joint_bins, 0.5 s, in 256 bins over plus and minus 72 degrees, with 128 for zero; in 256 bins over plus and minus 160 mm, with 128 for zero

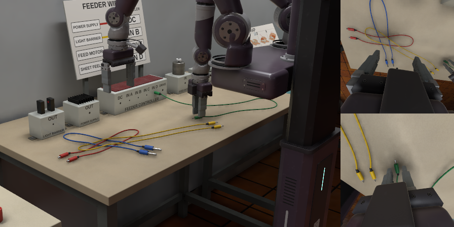R joints -40 40 36 101 -5 3 -26, 301 10 27, 0 0 -100, 95 -32 0, 28. L joints 27 20 27 104 0 30 -27, 381 350 185, 0 0 -100, 0 -100 0, 94. Torso joints 820. Base. Camera -703 1381 613, 61 -72 -33, -76 -65 2

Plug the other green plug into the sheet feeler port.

128 134 128 125 128 125 128 75 128 128 128 128 128 128 128 255 128 128 128 128
